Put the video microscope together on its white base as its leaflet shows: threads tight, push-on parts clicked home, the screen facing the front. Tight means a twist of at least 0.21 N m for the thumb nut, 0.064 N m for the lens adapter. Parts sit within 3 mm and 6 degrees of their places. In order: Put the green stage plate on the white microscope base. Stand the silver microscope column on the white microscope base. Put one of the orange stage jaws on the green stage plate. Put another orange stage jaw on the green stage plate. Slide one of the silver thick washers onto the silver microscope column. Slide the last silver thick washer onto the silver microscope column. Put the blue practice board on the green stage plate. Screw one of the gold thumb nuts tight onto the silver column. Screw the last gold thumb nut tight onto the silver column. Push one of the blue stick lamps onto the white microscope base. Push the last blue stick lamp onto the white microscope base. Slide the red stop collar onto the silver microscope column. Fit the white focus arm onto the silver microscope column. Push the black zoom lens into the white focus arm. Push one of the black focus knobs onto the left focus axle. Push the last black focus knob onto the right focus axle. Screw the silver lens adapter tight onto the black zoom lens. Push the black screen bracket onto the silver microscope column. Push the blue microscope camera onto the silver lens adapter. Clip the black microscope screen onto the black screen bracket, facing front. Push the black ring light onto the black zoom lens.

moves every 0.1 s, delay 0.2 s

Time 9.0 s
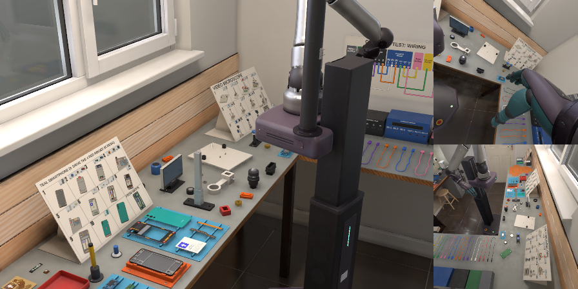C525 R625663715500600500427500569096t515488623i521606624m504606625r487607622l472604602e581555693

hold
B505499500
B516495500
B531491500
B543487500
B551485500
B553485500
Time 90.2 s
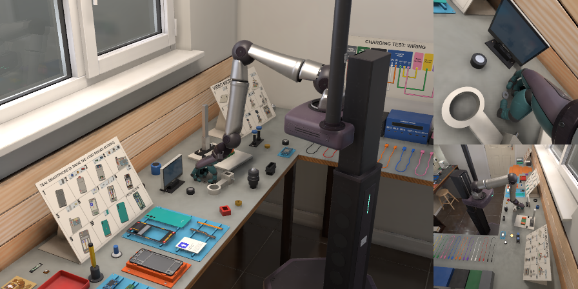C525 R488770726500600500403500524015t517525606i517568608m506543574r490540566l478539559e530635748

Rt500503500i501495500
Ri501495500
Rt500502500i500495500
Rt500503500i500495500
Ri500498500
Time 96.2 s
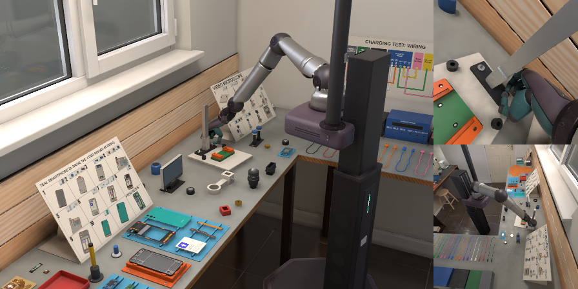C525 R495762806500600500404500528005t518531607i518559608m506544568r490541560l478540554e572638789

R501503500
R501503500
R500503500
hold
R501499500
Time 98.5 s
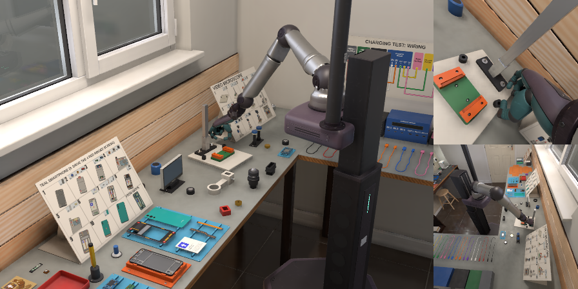C525 R511754803500600500404500528017t517524607i517569607m506544574r490541564l479539559e584627791

R569500491500504500500r500499501
R569504491500505500500
R569507492500506500500
R569508493500506500500
R569508493500506500500
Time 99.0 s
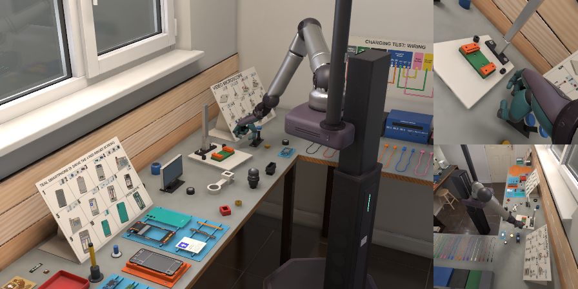C525 R540754799500600500406500534017t517524607i517569607m506544574r490540566l479539559e606623793

R569508493500506500500
R569509493500506500500
R567509493500506500500
R561508493499505500500e565511481
R551507494500504500500e557510480
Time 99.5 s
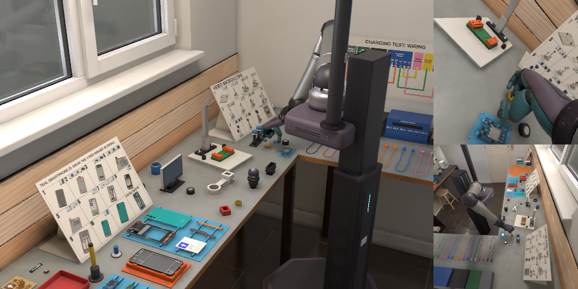C525 R570758797499600500409499542017t517524607i517569607m506544574r490540566l479539559e631626790

R534508496500503500500e538511486
R517510497
R506508499
hold
hold
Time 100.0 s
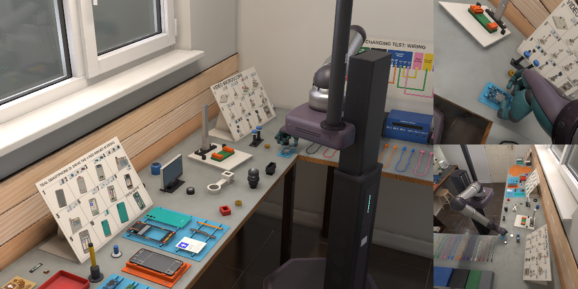C525 R583761796499600500411499546017t517524607i517569607m506544574r490540566l479539559e647630785

R500500499
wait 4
R499500499
hold
hold
hold
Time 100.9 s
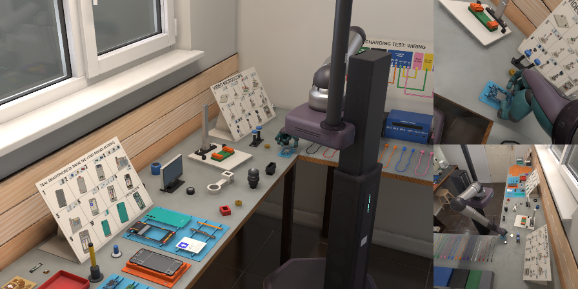C525 R583762796499600500411500546017t517524607i517569607m506544574r490540566l479539559e646630786

Rt499495500i499506500
R500500499t499492501i499509500
R500501499t499493500
R500502499
R500507499
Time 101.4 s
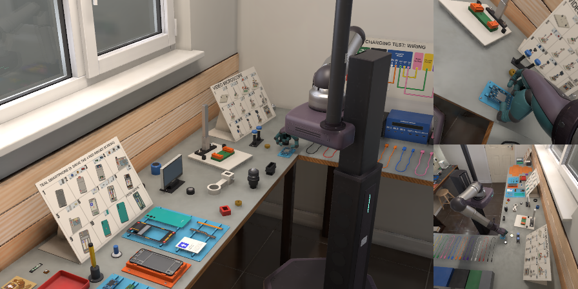C525 R583762796499600500411500546028t516517607i516577607m506544574r490540566l479539559e646631786

R500512500
R500515500
R500515499
R500511499
hold
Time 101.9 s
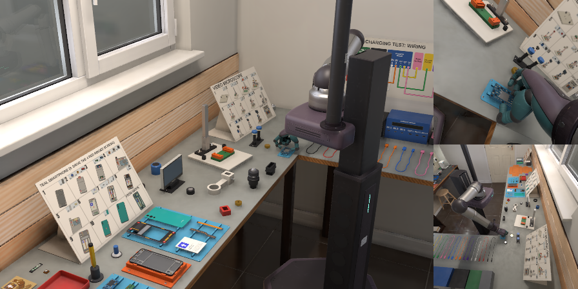C525 R583767796499600500411500546030t516516607i516578607m506544574r490540566l479539559e646635787

hold
hold
hold
Rt502512499i502488500
hold
Rt501505500i500500499
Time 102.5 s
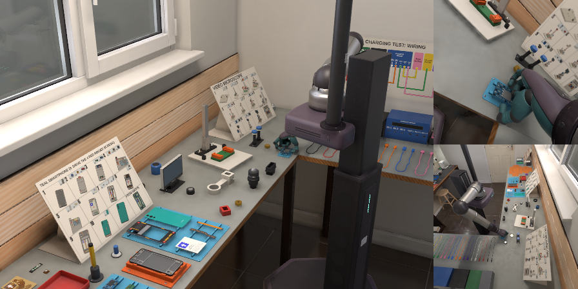C525 R583769796499600500411500546025t516519607i517575608m506544574r490540566l479539559e645637788

Rt500500499i500500498m500500499r500500499l500500499
Rt500501499i500497498m500500497r500500497l501500497
hold
Rt500504499i500495499m500500497r500500497l501501497
Ri500496500m500500497r500500497
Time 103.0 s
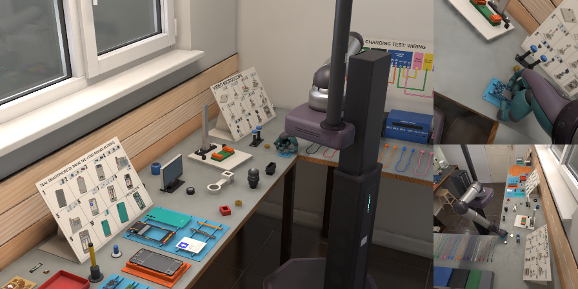C525 R583769796499600500411499546021t517522606i517572607m506544571r490540563l479539557e645637788

Rm500500497r500500497l500500498
Rm500500497r500501497l500500498
Rt500503500m500500497
Rl500501499
R500499499
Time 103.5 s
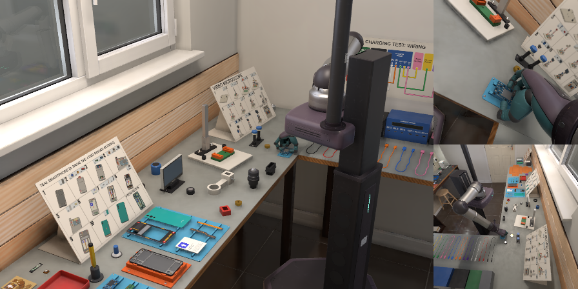C525 R583768796499600500411499546021t517522606i517572607m506544566r490541559l479540554e645637788

R498494499r499501499
R493487498
R478479495500501500500t500504499i501496499
R461475491500502500500
R447476489500503500500
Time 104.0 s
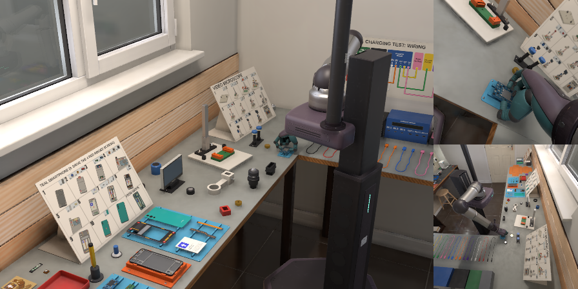C525 R581765795499600500411500546020t516523606i517571608m506544565r490541558l479541553e642633788

R439480487500503500500
R435486486500503500500
R433490485500504500500
R433495485501504500500
R433497485501504500500e424498495
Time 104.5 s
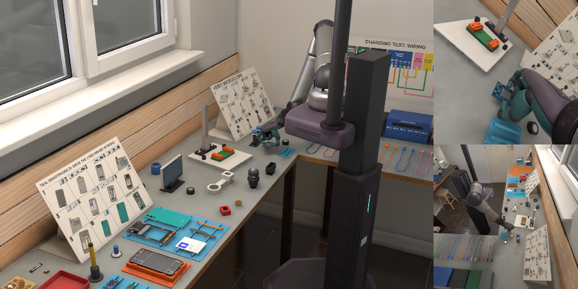C525 R556757791499600499414500550020t516523606i517571608m506544565r490541558l478541553e611624793

R433499485501503500500e428500490
R433499485500503500500e431500485
R432499485500504500500e432500480
R434499485500504500500
R441499486500503500500
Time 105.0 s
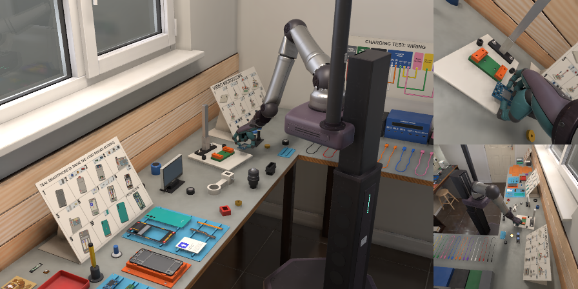C525 R527757785500600500416500555020t516523606i517571608m506544565r490541558l478541553e580624789

R451501488500503500500
R469505493
R485509496
R497508499
hold
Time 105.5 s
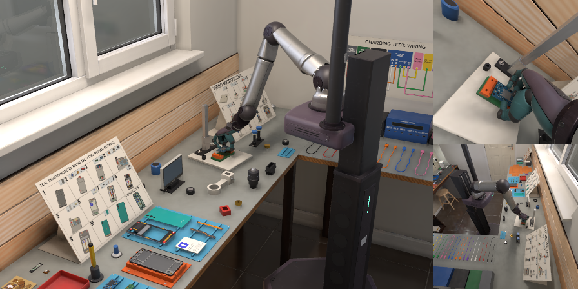C525 R508758780500600499419500558020t516523606i517571608m506544565r490541558l478541553e563625781

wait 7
R501499500
hold
hold
R501498502506500502500
R501498503510501504500
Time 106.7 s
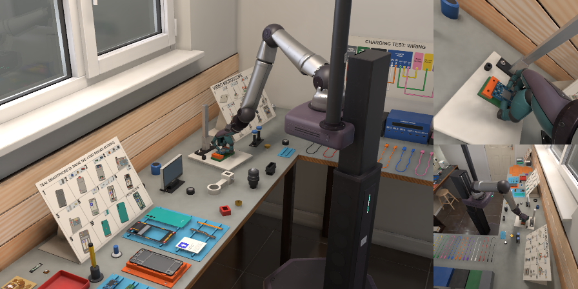C525 R508760780500600500419500558020t516523606i517571608m506544565r490541558l478541553e563626781

R501499502510501505500
R501501501507501504500
R500501500504500502500
R500501499
R499500498
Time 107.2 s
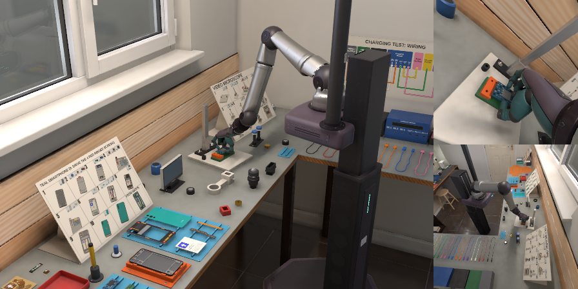C525 R508760782495599510420490559020t516523606i517571608m506544565r490541558l478541553e561629781

R499500497
R500500498498500502500
R501501499496500503500
R502501500496500503500
R502501500497500503500
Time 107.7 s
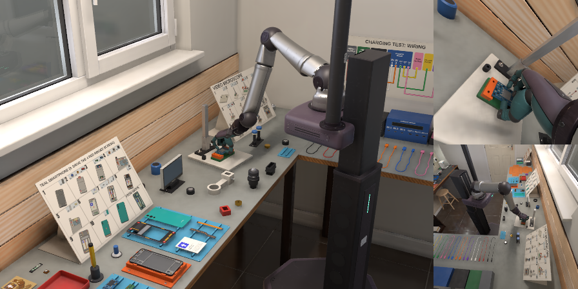C525 R507760781493599509419489558020t516523606i517571608m506544565r490541558l479541553e562630782

R503500499
R504500499
R503501499498500498500
R502502500496500496500
R501502500495500494500e495494495
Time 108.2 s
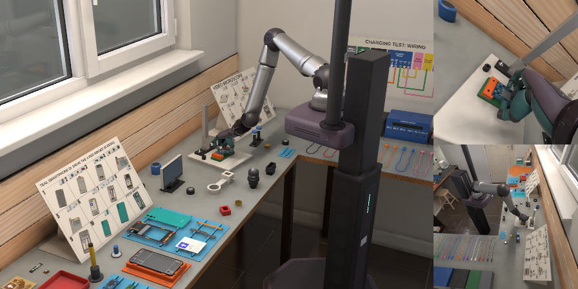C525 R508761781491599506420489559019t517523606i517571608m506544565r490541558l478541553e564631784

R500501501495500494500
hold
R500500500
hold
hold
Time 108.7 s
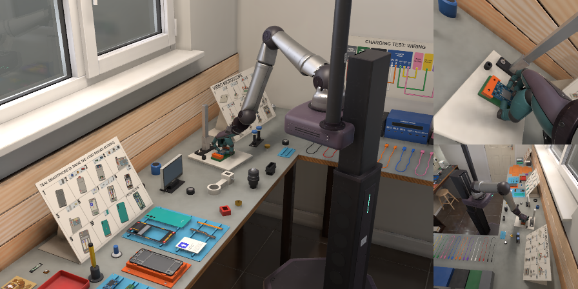C525 R508761781498600501419498559019t517523606i517571608m506544565r490541558l478541553e563629782

R501499500t500503500i500497499
Rt500501500i500499500
R501498500t500499500i500501500
R501497500t500496500i500503500
R501492500t499494501i500506500
R504485501t499494501i499506500m500500504r500499503l500500502
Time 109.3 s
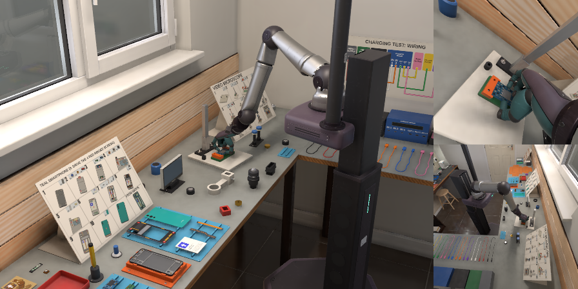C525 R508761781498600501419498559020t516523606i517572608m506544565r490541558l478541553e563628782

R516476507m500500506r500498503
R529470514i499501500m500500506r501498504l501498503
R536469519m500500504r500499503l501498503
R536473518m500500503r500500502l500499504
R529481514r500500502
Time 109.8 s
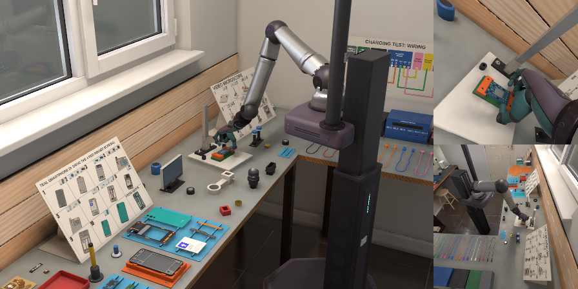C525 R514753784498600501419498559030t516516607i516578608m506544572r490539562l479539556e571619782

R521488510500500499500e523489503
R512494505r500500502e513495502
Rr500501501e506498501
Rr500501501
hold
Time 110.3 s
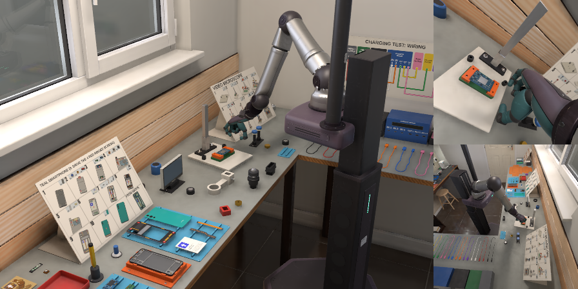C525 R524747789499600501419499559030t516516607i516578608m506544574r490539565l478539559e580613784

hold
Rt501500501i500501502
Rt502496508i499507510
Rt502487515i499517516
Rt498478514i500521513
Rt499478507i501515505
Rt499487501i501508499
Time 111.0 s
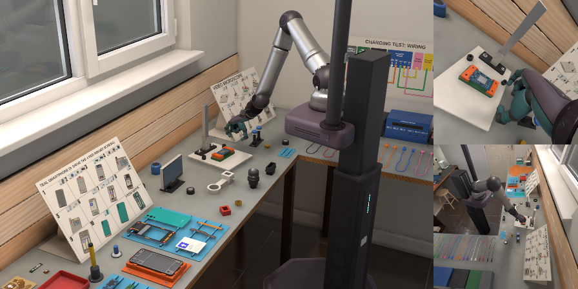C525 R524746789499600501419499559047t518507620i514593623m506544574r490540566l478539559e580613784

Rt499494499
hold
hold
R504494501499500501500t500511501i500489500
R510489503498501502500
R527489510494502504500t500514500i500490499
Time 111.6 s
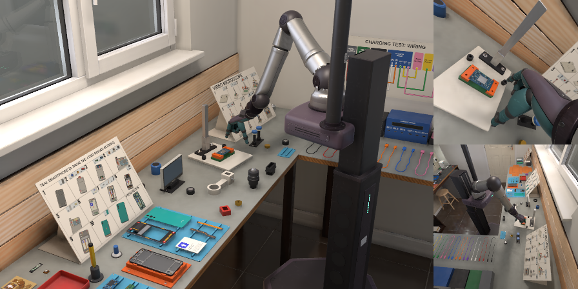C525 R524746789499600501419499559069t515489623i515601625m506544574r490540566l478539559e581613784

R544494516491503507500t500511500i500490500
R559500522488504509500t500512500i500494500
R565503524487504510500t500506500i500495500
R567504525486505511500t500504500i500498500
R567506526486505511500t500503500i500495500
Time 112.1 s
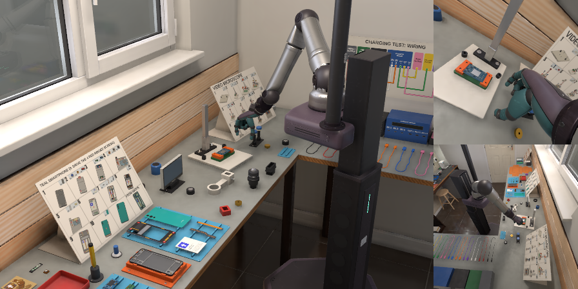C525 R538744794491599490422499562039t515510624i516583625m506544574r490540566l478539559e612617790

R563511528487505512500t500501500i500499500
R555517529488505511500t500503500i500496500
R533526526491504509500t499500500i500501500
R510531522494503506500t500499500
R496529513496501503500t500499500
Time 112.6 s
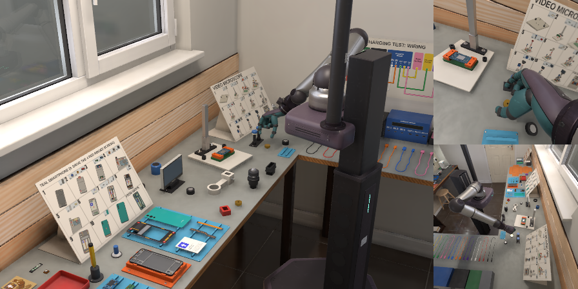C525 R563749805475593472426500567033t515513624i516579625m506544574r490540566l478539559e658641781

R494522507
R497513502
hold
hold
hold
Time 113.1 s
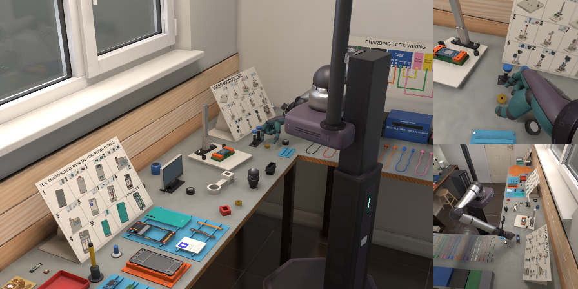C525 R563758810471590468427501568035t515512624i516581625m506544574r490540566l478539559e659654781

hold
hold
hold
R499499499
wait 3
R499506499500501501500t500506500i499494500
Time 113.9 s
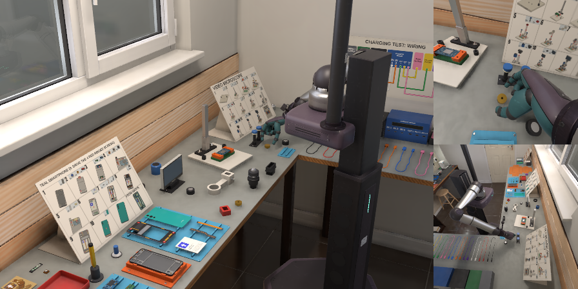C525 R563758810471590468427501568035t515512624i516581625m506544574r490540566l478539559e658653782

R498513499t500512500i499488500
R498518499501501501500t500512500i500488500
R499517499t500511500i501487500
R500511498t500510500i501489500
Rt500504500i500494500
Rt500502499i500496498
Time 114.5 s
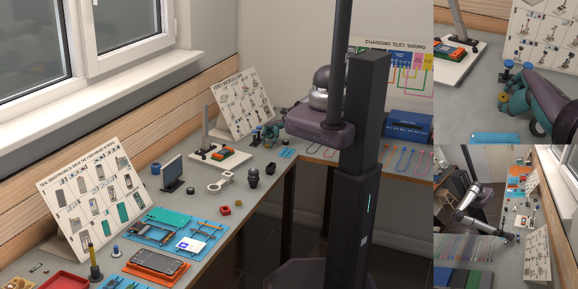C525 R562764810469590469428499569014t515526625i515566626m507544574r490540566l478539559e659660781

Rt500506498i501491497m500500498r500500498l501500498
R500501499t500511497i502488496m500500497r500500497
Rt500511497i502489497m500500497r500500497l501501497
Rt500512497i502488497m500500497r500500497
Rm500500497r500500497l500500498
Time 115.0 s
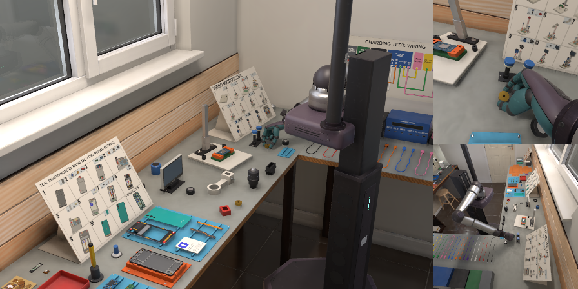C525 R562765810469590469428499569012t516527624i515564625m507544572r490540563l479539557e659660781

Rm500500497r500500497l500500498
hold
R500496499m500500497r500501497l500501498
R500489498
R497477492t500510498i501490497m500500497l500501498
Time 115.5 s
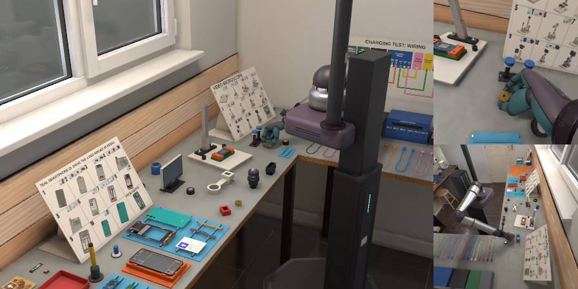C525 R562765810469590469428499569012t516527624i516564626m507544568r490540560l479540554e659660781

R491464484499501500500t500506499i500493498r499501499l500501498
R478457479t501505499i500494499r499502500l500500499
R462458480499500501500m500500501r500501501l500500501
R448466485500498501500t501507498i501493498
R439475490t501506499i501494498
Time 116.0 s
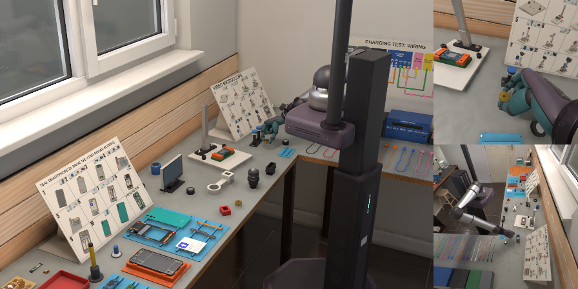C525 R558753805469590469428500570013t515526624i515564626m507544564r490542557l478541552e654645784

R434485494500498501500m500500501
R432495497500498501500l501499501
R432502500500497500500t500506499m500500501r500500501
R432507502500497500500t500507499
R432509503t500508498i501492498
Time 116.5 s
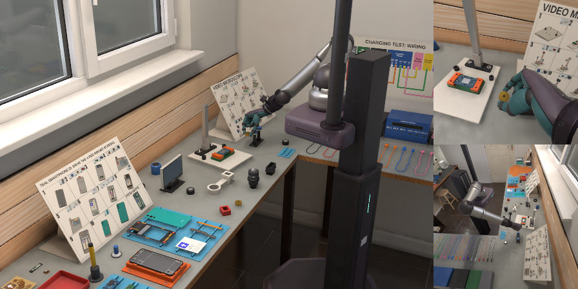C525 R532745802469589467426499568013t515526625i515564625m507544566r490542559l479541553e628638794

R432510502501498501500t501509498i501491498m500501499r499500499l500501499
R437511503501497501500t501510497i501490497m500501498r499501498
R445511505501496500500t501511497i502488497r500501497l500501498
R460511505501497499500t501511497i502487496m500500498
R476512504
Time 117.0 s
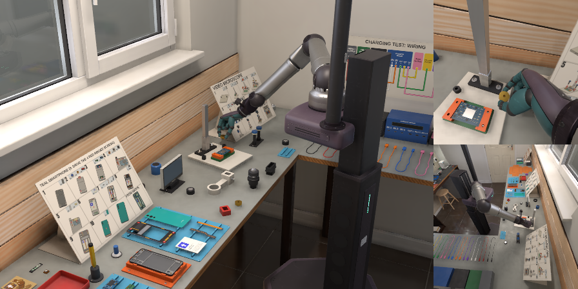C525 R504750804471589466423499564012t515527624i515564625m507545565r490543558l478541553e601643797

R490510501501499500500
R498506500t501508498i501492498
Rt501505499i501495499m500500501
Rm499500502r500499501l500499501
Rm499500503r500499502l500499502
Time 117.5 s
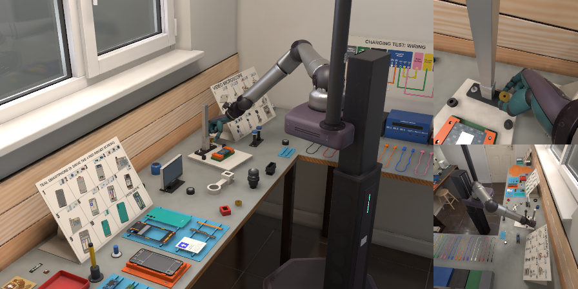C525 R495754805472590466422499562013t515526624i515564625m507545563r490543556l478542551e595647797

Rt500506499
hold
hold
hold
hold
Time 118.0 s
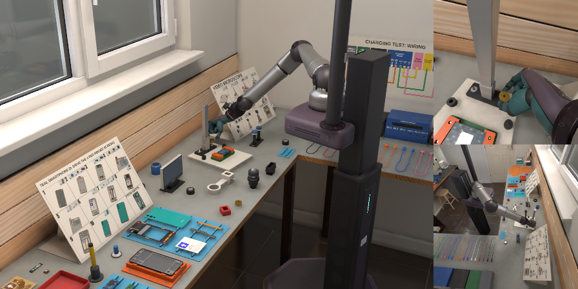C525 R495754805472590466422499562013t515526624i516564626m506544566r490542559l478541553e595648797

R500500501501500500500
R500501501
R500502501501500499500
R501502500
R501502500
R501503499
R500503499
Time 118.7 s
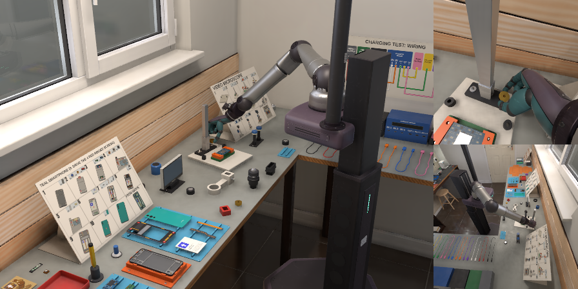C525 R495755806473590467422499562013t515526624i516564626m506544566r490542559l478541553e594648797

R500503499
R500503499
R501503499
hold
R501501500
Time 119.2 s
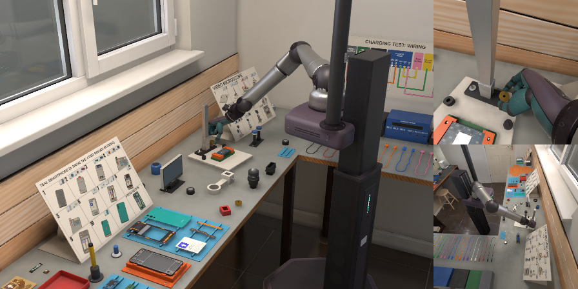C525 R495757805473590467422499562013t515526624i516564626m506544566r490542559l478541553e594649797

R500499499t501508498i500493498
Ri500492498
R501499500m500500499r500500499l501501499
hold
Rm500500499r499501499
hold
Rt501507499i501493499m500500499
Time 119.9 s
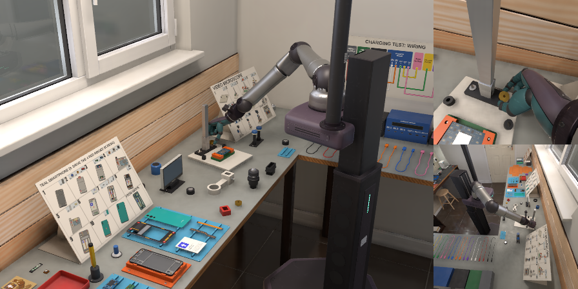C525 R495757805473590467422499562013t516526624i515564626m506544565r490543558l479542552e594649797

R503500501t500503499i500497499r501500500
R507500502t500499500i500501500m500500501
R511500504m500500501
R514499506
R507499510t500501500
R495499515t500502500
R488499510i500499499r500499501
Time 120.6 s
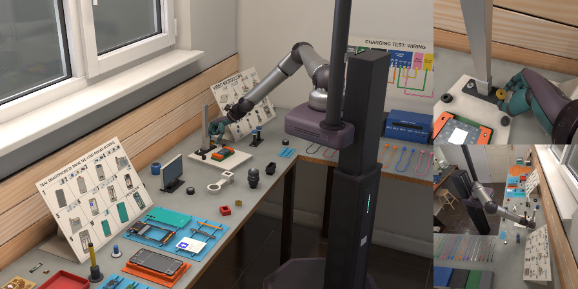C525 R498757807473590467422499562015t516525624i515566626m506544565r491543558l479542552e598650798

R487499499t499501500i500501500m500500502r500498503l500498503
R488499488r500498503l500498504
R487499483i500501500m500500502r500498503l500499504
R486500481t505503500m500500502r499500502l500500502
R487501481t509505500m500500502
